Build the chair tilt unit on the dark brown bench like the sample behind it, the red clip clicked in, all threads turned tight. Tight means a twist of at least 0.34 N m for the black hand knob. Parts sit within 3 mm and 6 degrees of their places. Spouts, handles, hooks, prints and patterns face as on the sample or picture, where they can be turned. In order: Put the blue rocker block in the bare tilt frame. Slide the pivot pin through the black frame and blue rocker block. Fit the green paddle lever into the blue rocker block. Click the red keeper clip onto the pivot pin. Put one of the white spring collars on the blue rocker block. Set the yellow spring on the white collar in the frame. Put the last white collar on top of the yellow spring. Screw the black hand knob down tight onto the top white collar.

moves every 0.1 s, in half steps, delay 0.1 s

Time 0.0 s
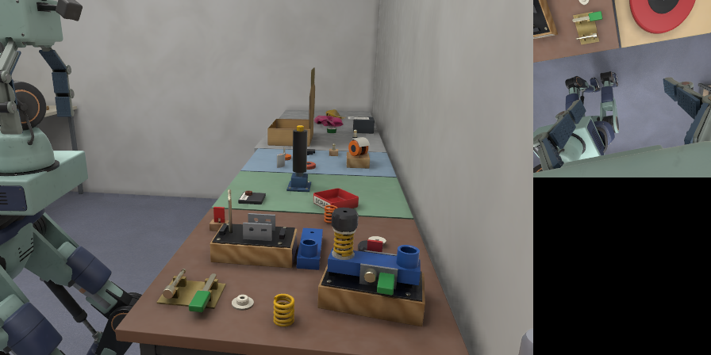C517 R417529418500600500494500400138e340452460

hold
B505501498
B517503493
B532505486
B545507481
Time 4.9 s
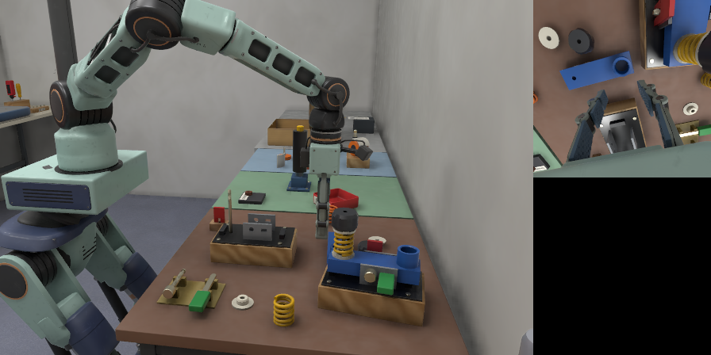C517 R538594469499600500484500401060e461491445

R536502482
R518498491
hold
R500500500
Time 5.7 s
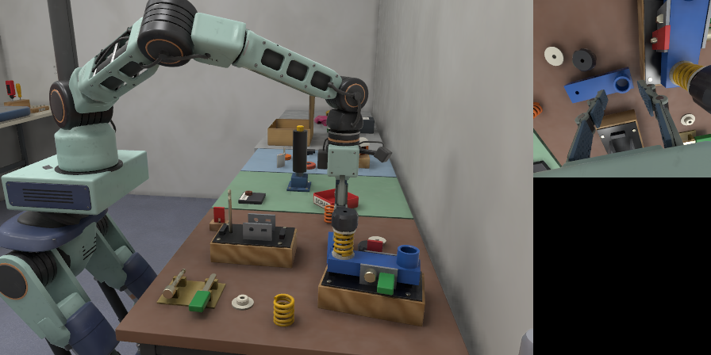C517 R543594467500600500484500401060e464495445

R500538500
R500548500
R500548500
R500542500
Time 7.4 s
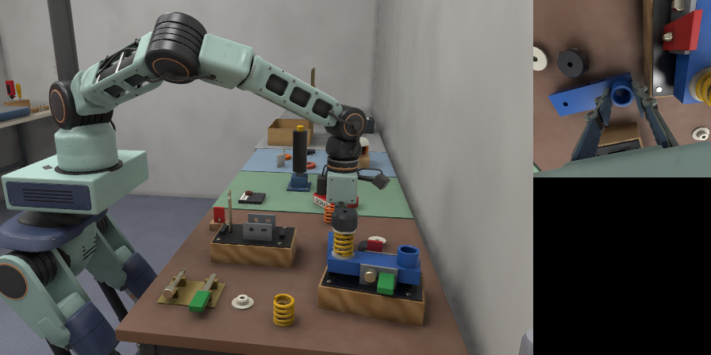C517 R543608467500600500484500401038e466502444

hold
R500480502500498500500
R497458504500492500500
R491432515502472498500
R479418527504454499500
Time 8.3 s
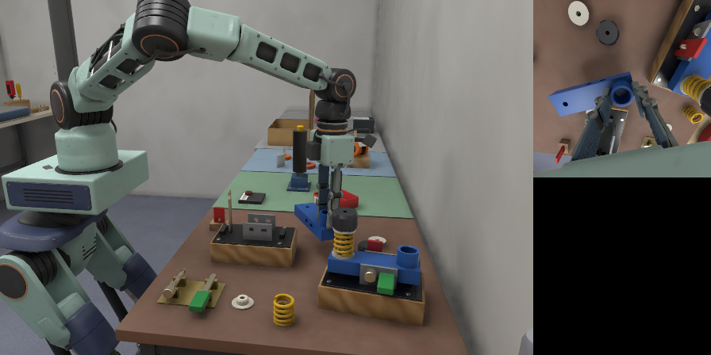C517 R536587475498600499541500409038e460491443

R470440535506434501500
R470440533504436503500
R470440535504434503500
R470444535506436503500
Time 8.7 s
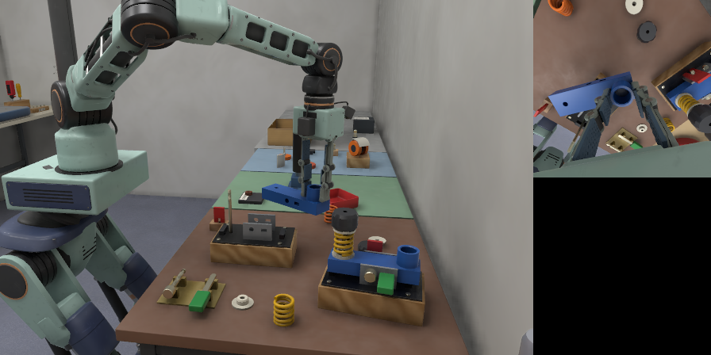C517 R530575483499600499580501440038e456487442

R472444534506438503500
R475448530504444503500
R480460525503456505500
R485474516503472505500
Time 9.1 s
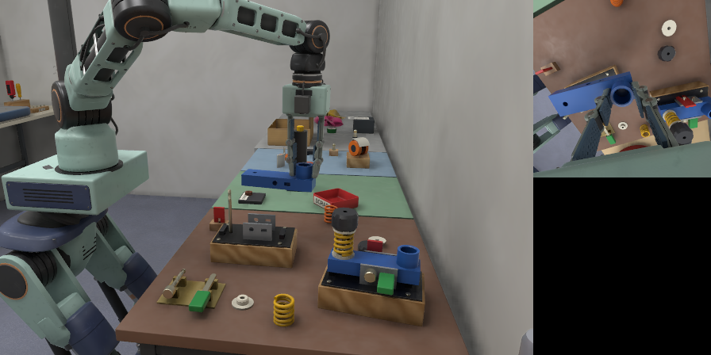C517 R524565490498600500598502478038e453484442

R495486507503488505500
hold
hold
R498494500
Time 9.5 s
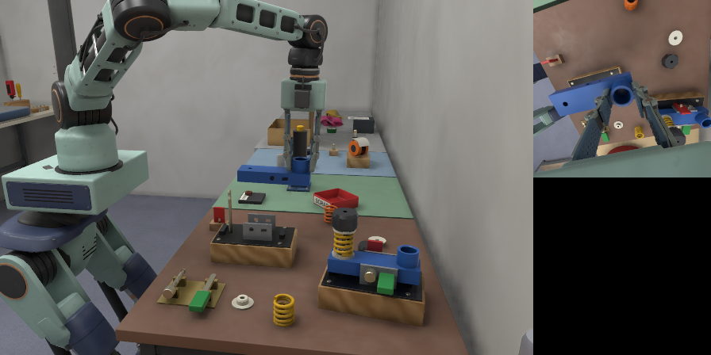C517 R524564491498600501599502484038e453484442

hold
R489494494
R474494485
R457494477
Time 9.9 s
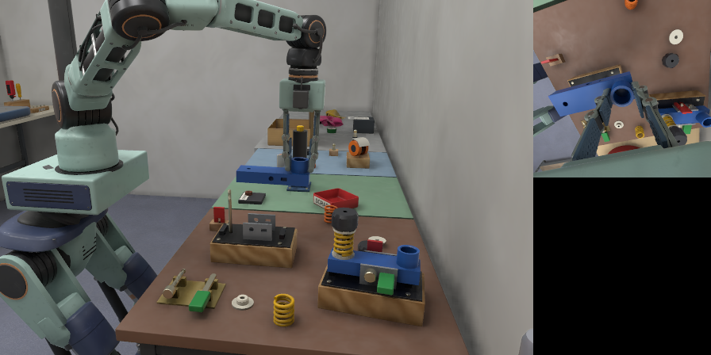C517 R521564489498600501599502484038e450484440

R448496471
R456500474500500502500
R470504483
R485504491
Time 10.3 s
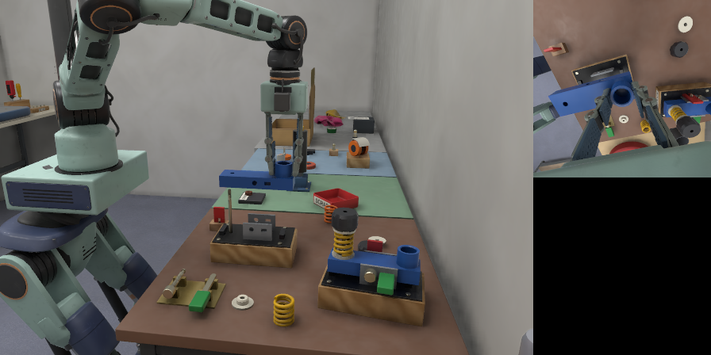C517 R512566484500600500599500484038e441481435

R494500497
hold
hold
hold
hold
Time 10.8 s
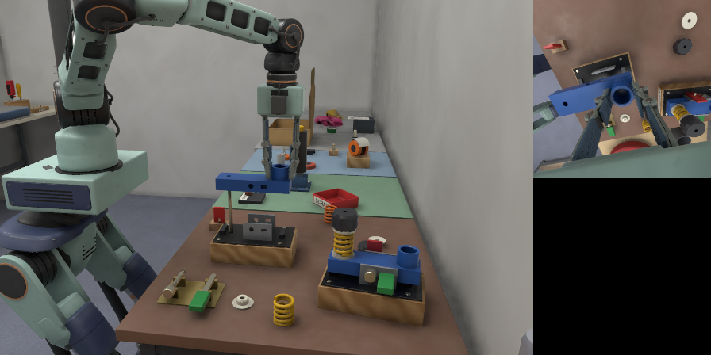C517 R512566483499600500599501484038e441482435

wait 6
R498496502
R498500502
R498504500
R498506500
R498506500
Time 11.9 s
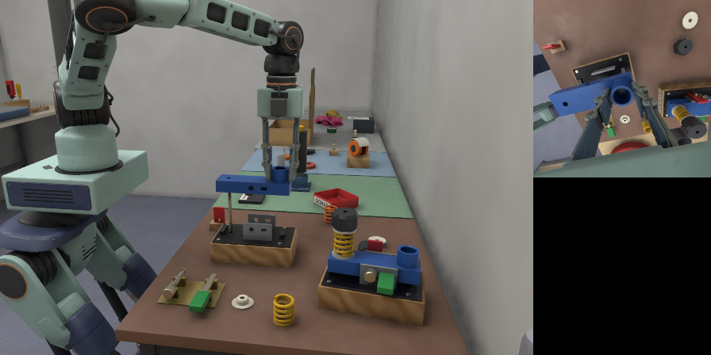C517 R512568483499600500599501484038e441482435

R498506502
R498504500
R500504500
R500504500
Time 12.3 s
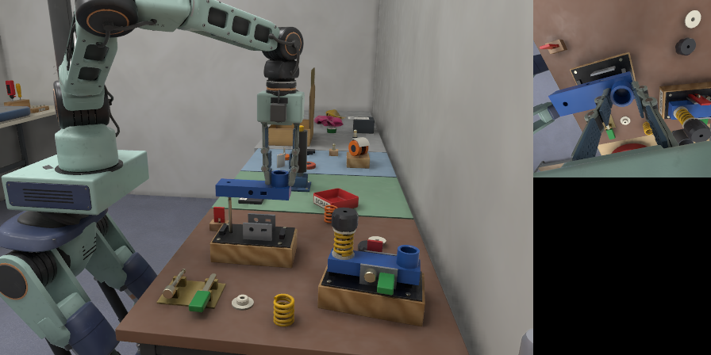C517 R512571484499600500599501484038e442483434

R500504500
R498504500
R498504500
R498504500
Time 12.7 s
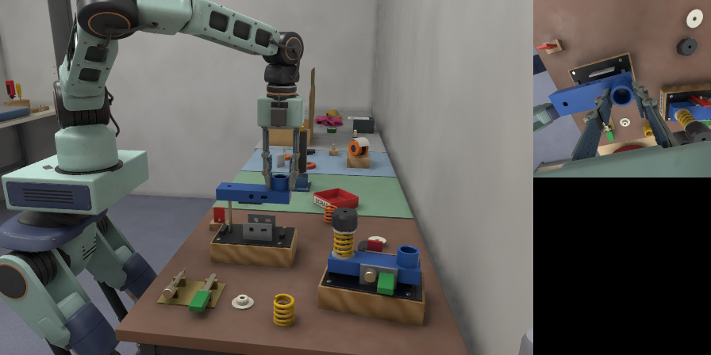C517 R512573484499600500599501484038e443484434

R498504500
R500504500
R500504500
R498502500
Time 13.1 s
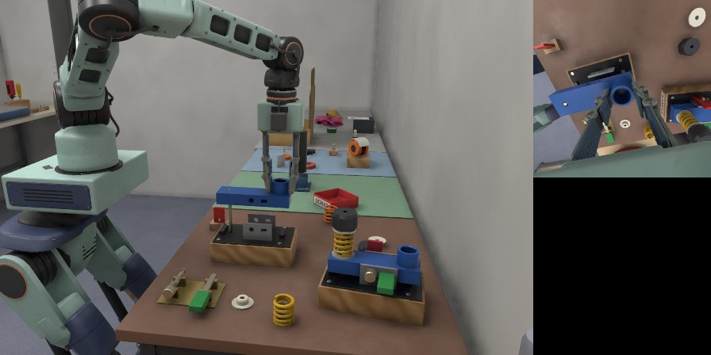C517 R512575484499600500599501484038e443485434

hold
hold
hold
R500510502
R498526502
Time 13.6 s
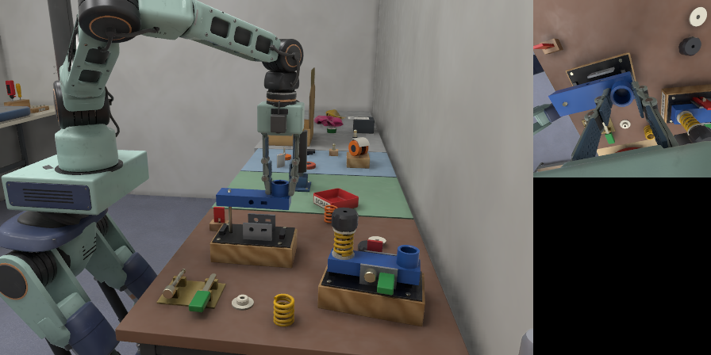C517 R512576483499600500599501484038e444485434

R498532500
R498524500
R498512500
hold
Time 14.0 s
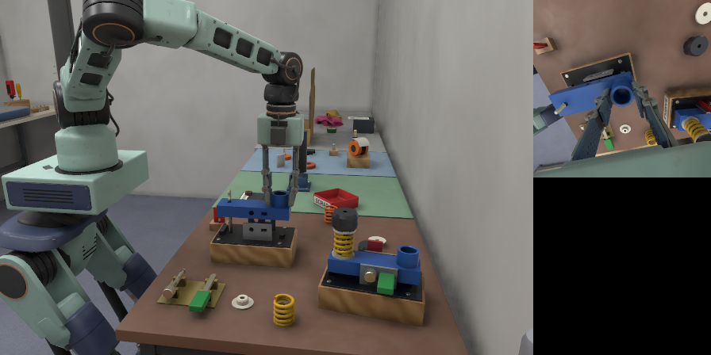C517 R512584483499600500599501484038e445488433

hold
hold
R498498500
R498502500
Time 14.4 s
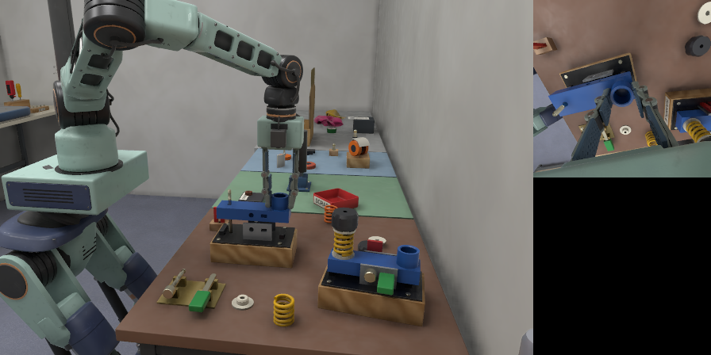C517 R512584483499600500599501484038e445488433

R498504502
R498504502
R498504500
R498504500
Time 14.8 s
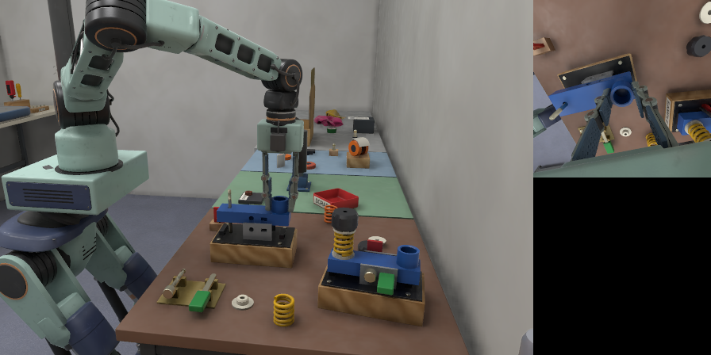C517 R512586484499600500599501484038e446489433

R498504500
R498504500
R498504500
R498504502
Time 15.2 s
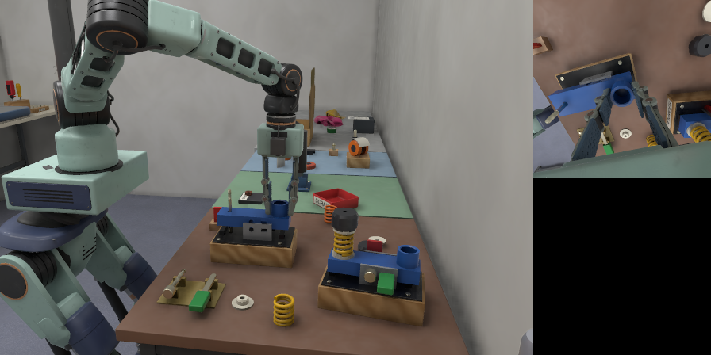C517 R512589484499600500599501484038e447490433

R498504502
R498504500
R498504500
R498504500
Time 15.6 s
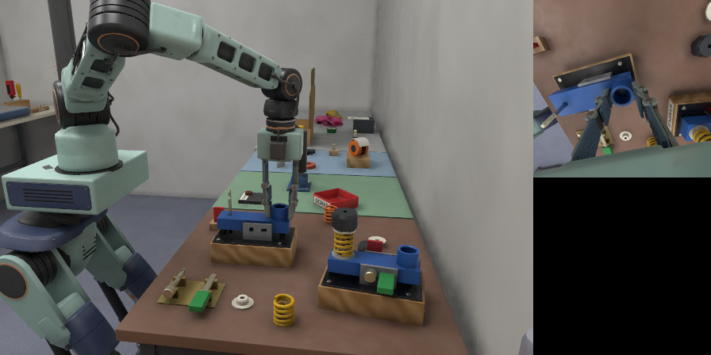C517 R512591484499600500599501484038e447491432

R498504502
R498502500
R500494500
R498494500
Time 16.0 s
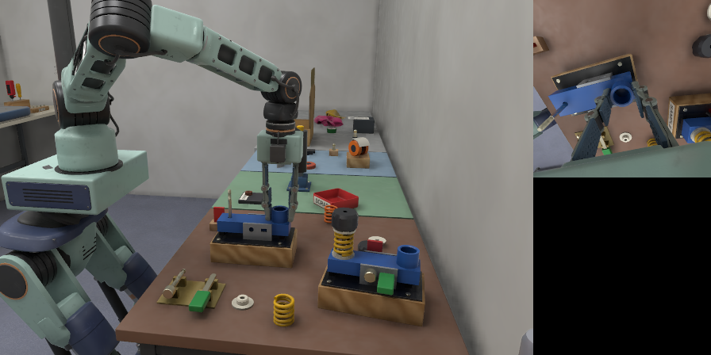C517 R512592484499600500599501484038e448491432

hold
hold
hold
hold
R498500500500500500513
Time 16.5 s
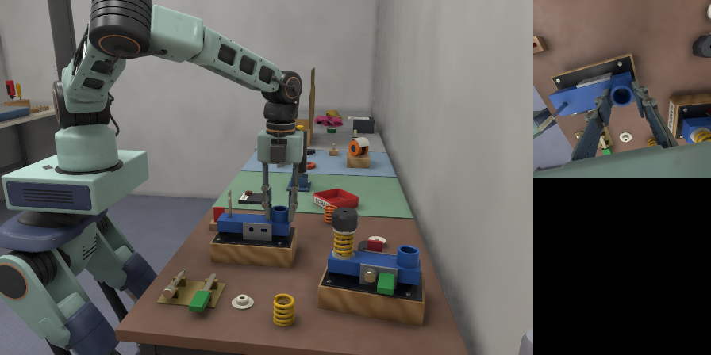C517 R512592484499600500599501484038e448491432

hold
hold
R500500500
hold
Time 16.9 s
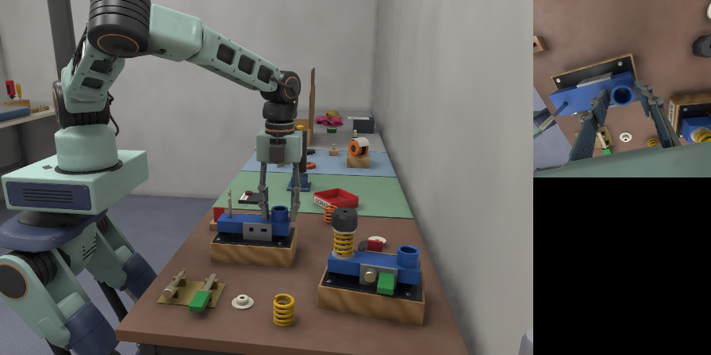C517 R511592484499600500599501484051e447491432

hold
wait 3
R502500500
hold
hold
